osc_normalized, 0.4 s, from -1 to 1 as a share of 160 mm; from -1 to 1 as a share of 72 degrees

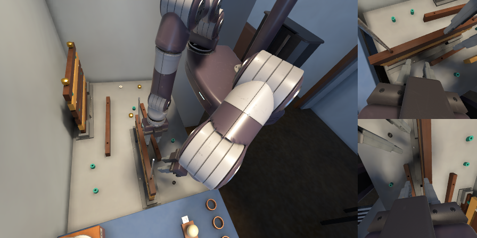R 317 79 906, 6 7 -100, 100 6 7, 35. L 291 189 876, 51 -34 -79, -56 -83 -1, 34. Base. Camera 433 435 1522, -33 -55 -76, -93 30 19

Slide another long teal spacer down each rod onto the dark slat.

[-0.296, -0.107, -0.151, 0.139, -0.005, 0.071, 0.26, 0.206, -0.254, 0.215, 0.026, 0.097, -0.079, 0.27, 0.000, 0.000, 0.000]
